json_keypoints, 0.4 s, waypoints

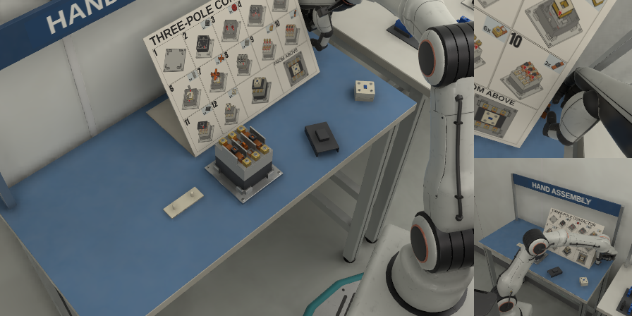R 549 -481 27, 3 7 -100, 89 -46 -1, 9, tips 24 45 155, 25 89 156, 9 62 106, -14 57 93, -30 56 84. Base. Camera 148 713 1115, 28 -55 -79, -89 -45 0
{"arm": {"points": [545.9, -488.6, 146.6, 536.4, -473.9, 27.0, 562.2, -487.2, 26.8], "thumb": [24.1, 45.0, 154.7], "index": [25.0, 88.7, 156.4], "middle": [8.8, 62.0, 105.6], "ring": [-14.4, 56.9, 93.4], "little": [-30.1, 55.7, 84.4]}, "base": [0.0, 0.0, 0.000]}

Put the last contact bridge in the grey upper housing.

{"arm": {"points": [550.8, -487.1, 125.8, 541.6, -472.6, 6.1, 567.6, -486.0, 6.1], "thumb": [24.2, 44.8, 154.7], "index": [24.9, 88.7, 156.3], "middle": [8.7, 61.5, 105.2], "ring": [-14.5, 57.2, 92.9], "little": [-30.0, 55.8, 84.0]}, "base": [0.0, 0.1, 0.000]}
